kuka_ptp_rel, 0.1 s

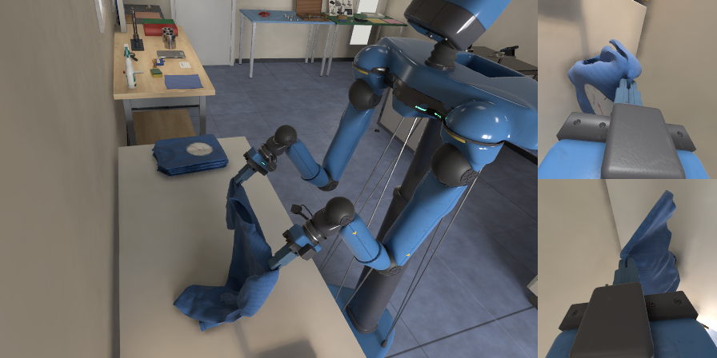R joints -6 6 137 -4 -99 93, 529 -184 335, 70 0 -71, -71 -1 -70, 2. L joints -4 6 138 -3 -98 92, 529 193 335, 70 0 -71, 71 0 70, 4. Torso joints 755. Base. Camera 806 724 1061, -32 -74 -60, -94 32 10

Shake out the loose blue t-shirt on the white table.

R: PTP_REL {A1 -0.05, A2 0.20, A3 -0.11, A4 -0.03, A5 -0.10, A6 0.02}
R: GRIP(0.7)
L: GRIP(2.8)
